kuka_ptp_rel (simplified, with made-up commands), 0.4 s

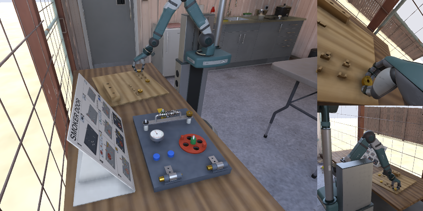R joints 106 28 127 -11 0, -64 -474 25, 0 0 -100, -29 -96 0, 23, tips 15 29 124, 24 67 125, 7 66 125. Torso joints 630. Base. Camera 1289 -804 581, -80 29 -53, 33 94 1

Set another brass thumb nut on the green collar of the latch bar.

PTP_REL {A1 -0.25, A2 -3.65, A3 0.03, A4 3.64, A5 -0.19}
GRIP(7.8)
